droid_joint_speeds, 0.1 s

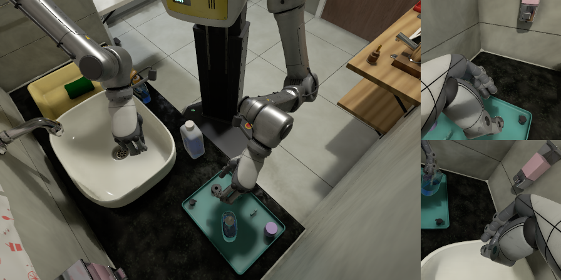R joints 109 37 -113 103 -119 39 -96, 586 10 247, -1 0 -100, 90 43 -1, 3, tips 17 41 134, 26 60 135, 7 60 135, -11 44 71. L joints 7 25 -8 122 28 -74 52, 592 254 170, 14 -54 -83, -96 -26 0, 41, tips 14 -22 133, 25 -80 135, 7 -79 135, -11 -43 71. Torso joints 769. Base. Camera 844 350 856, -47 -22 -85, -36 93 -4

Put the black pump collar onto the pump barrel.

[0.00, 0.00, 0.00, 0.00, 0.00, 0.00, 0.00, 0.97, 0.000, 0.000, 0.000, 0.000, 0.000, 0.000, 0.000, 0.000, 0.000, 0.000, 0.000, 0.000, 0.01, -0.07, -0.50, 0.03, -0.71, -0.30, 0.02, 0.60, 0.003, -0.014, -0.001, 0.000, 0.000, 0.000, 0.000, 0.000, 0.000, 0.000, 0.000, 0.000, 0.000, 0.000, 0.000, 0.00]
